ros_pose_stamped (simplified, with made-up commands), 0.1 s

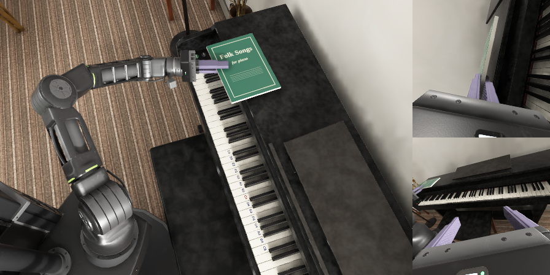R 348 -38 959, 31 80 -51, 91 -41 -8, 110. L 83 772 860, 86 52 -3, -2 -2 -100, 9. Camera 389 189 1762, -23 34 -91, 86 51 -3
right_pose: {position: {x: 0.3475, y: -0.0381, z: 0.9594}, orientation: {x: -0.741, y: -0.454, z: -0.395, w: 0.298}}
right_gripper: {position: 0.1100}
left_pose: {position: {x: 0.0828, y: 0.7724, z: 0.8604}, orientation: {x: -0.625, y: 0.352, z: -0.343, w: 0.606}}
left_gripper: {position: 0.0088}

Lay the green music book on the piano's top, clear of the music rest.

right_pose: {position: {x: 0.3475, y: -0.0382, z: 0.9594}, orientation: {x: -0.741, y: -0.454, z: -0.395, w: 0.299}}
left_pose: {position: {x: 0.0917, y: 0.7809, z: 0.8383}, orientation: {x: -0.625, y: 0.352, z: -0.343, w: 0.607}}
left_gripper: {position: 0.0002}
